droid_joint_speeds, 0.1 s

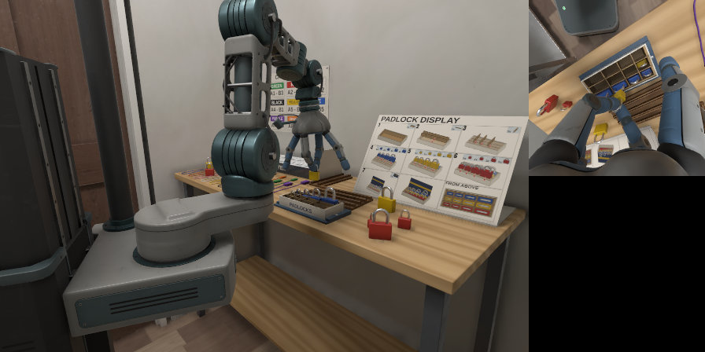R joints -14 -31 0 115 13 65 -5, 465 232 958, 6 -7 -100, 78 62 0, 0, tips 0 -7 157, 98 0 156, 0 8 157, -98 0 156. Torso joints 530. Base. Camera 90 -571 1146, 26 94 -24, 96 -27 -4

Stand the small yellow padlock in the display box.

[-0.26, 0.09, 0.16, 0.34, -0.26, -0.39, 1.08, 1.00, 0.000, 0.000, 0.000, 0.000, 0.000, 0.000, 0.000, 0.000, 0.000, 0.000, 0.000, 0.000, 0.000, 0.000, 0.000, 0.00]
